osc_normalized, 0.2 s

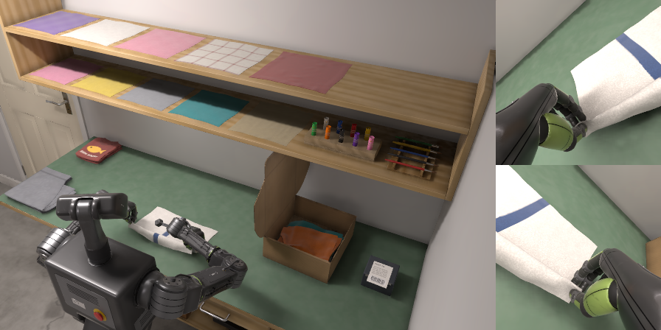R 488 30 49, -5 -1 -100, 100 3 -5, 2, tips 16 42 122, 21 59 125, 4 59 125, -13 54 122, -28 56 109. L 492 363 51, -3 -2 -100, -100 1 3, 0, tips 17 -43 122, 21 -60 125, 5 -57 124, -13 -54 122, -28 -56 109. Base. Camera -534 -763 1384, 73 37 -58, 46 -89 0

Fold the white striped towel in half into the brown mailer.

[0.043, 0.000, -0.068, 0.005, -0.025, 0.000, 1.00, 0.000, 0.000, 0.000, 0.000, 0.000, 0.000, 0.000, 0.000, 0.000, 0.000, 0.000, 0.000, 0.000, 0.000, 0.000, 0.039, 0.002, -0.069, 0.008, -0.029, -0.001, 1.00, 0.000, 0.000, 0.000, 0.000, 0.000, 0.000, 0.000, 0.000, 0.000, 0.000, 0.000, 0.000, 0.000, 0.000, 0.000, 0.000, 0.000, 0.000]
